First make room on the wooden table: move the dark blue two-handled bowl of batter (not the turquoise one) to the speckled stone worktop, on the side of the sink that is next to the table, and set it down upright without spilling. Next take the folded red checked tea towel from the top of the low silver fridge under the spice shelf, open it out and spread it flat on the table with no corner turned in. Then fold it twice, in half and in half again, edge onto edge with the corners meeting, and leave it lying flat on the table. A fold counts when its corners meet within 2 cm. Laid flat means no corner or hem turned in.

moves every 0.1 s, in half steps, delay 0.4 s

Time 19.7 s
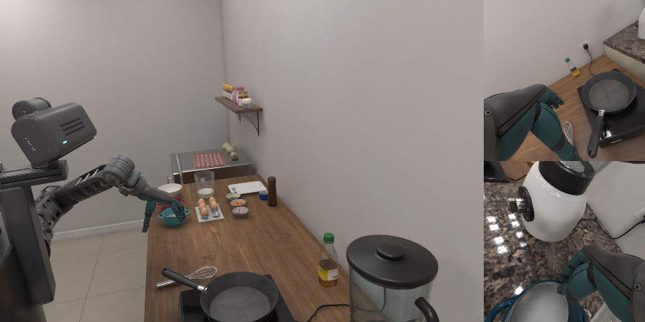C517 R552664331474593475568536564000t516540624i522554625m504555625r488549621e472623285 L429627494500600500409500459096t515512623i521394624m504394625r487393622e331615519

R502508500
R502508500
R502508500
R500508500
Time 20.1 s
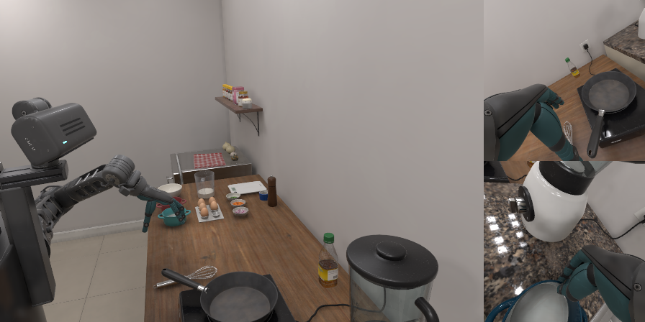C517 R551665331474593475568536564000t516540624i522554625m505555625r488549621e471623284 L429627494500600500409500459096t515512623i521394624m504394625r487393622e331615519

R500510498
R500496500
hold
hold
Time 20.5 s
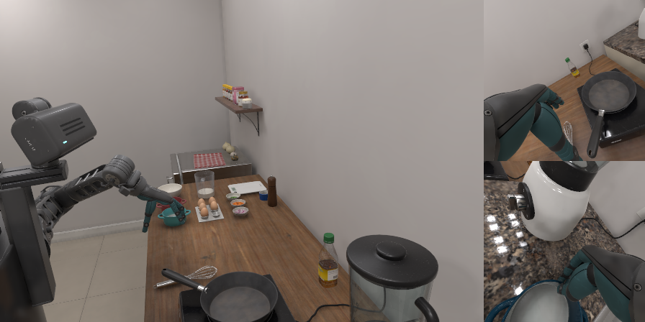C517 R552667331474593475568536564000t516540624i522554625m505555625r488549621e471624285 L430627494500600500409500459096t515512623i521394624m504394625r487393622e331615519

hold
hold
Ri498477488
R500502498500500500500t501526488i498481491m500494497
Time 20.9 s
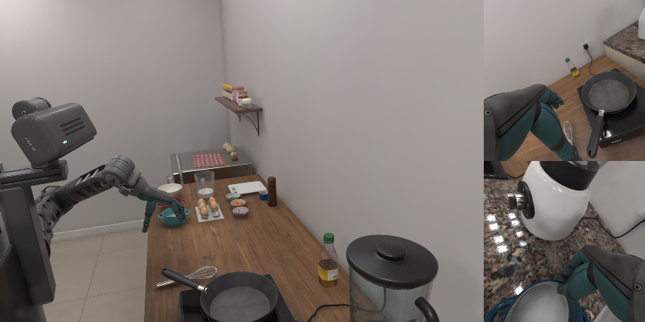C517 R551667331474593475568537564000t516540624i522554625m505554625r488548621e471624285 L429627494500600500409500459096t515512623i521394624m504394625r487393622e331615519

Rt500510496i499493497m500498499r500499500
Rt500499500i501501500m500501500r500501500
R500486500t500497500i501503500m500504500r500504500
R500468502t500500499i501500500m500501500r500502500
